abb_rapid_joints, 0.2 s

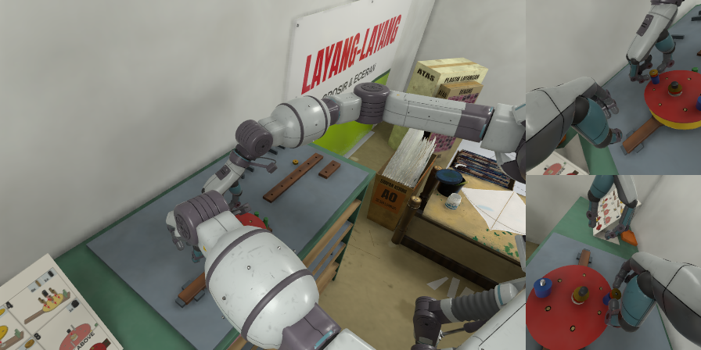R joints 111 13 -89 71 82 -51 4, 849 187 951, -1 1 -100, 57 82 0, 14, tips 23 34 133, 28 81 134, 8 56 87. L joints 107 61 -78 88 85 -57 0, 833 374 1002, -1 0 -100, -89 45 1, 34, tips 21 -31 153, 34 -85 154, 9 -86 154. Torso joints 442. Base. Camera 499 808 1677, 27 -73 -63, -92 -39 7
T_ROB_R: MoveAbsJ [110.6,12.6,-88.8,71.3,82.4,-50.8,4.1], vmax, fine, tool0;
T_ROB_R: g_MoveTo 13.8;
T_ROB_R: Set_thumb [23.3,34.1,132.5];
T_ROB_R: Set_index [28.3,80.6,134.3];
T_ROB_R: Set_middle [8.4,55.9,86.5];
T_ROB_L: MoveAbsJ [106.9,60.8,-78.1,88.3,85.2,-56.8,0.2], vmax, fine, tool0;
T_ROB_L: g_MoveTo 33.9;
T_ROB_L: Set_thumb [20.9,-31.0,153.2];
T_ROB_L: Set_index [33.9,-85.1,154.2];
T_ROB_L: Set_middle [9.1,-85.6,154.4];
Set_torso [442.0];
Set_base [0.0,0.0,0.0];

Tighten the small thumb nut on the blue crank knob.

T_ROB_R: MoveAbsJ [110.6,12.6,-88.8,71.3,82.3,-50.8,4.1], vmax, fine, tool0;
T_ROB_R: g_MoveTo 10.0;
T_ROB_R: Set_thumb [9.3,37.1,132.5];
T_ROB_R: Set_index [41.3,75.6,134.3];
T_ROB_R: Set_middle [8.4,55.9,86.7];
T_ROB_L: g_MoveTo 33.8;
T_ROB_L: Set_thumb [21.0,-31.1,153.2];
T_ROB_L: Set_middle [9.0,-86.1,154.3];
Set_base [0.2,0.0,0.0];
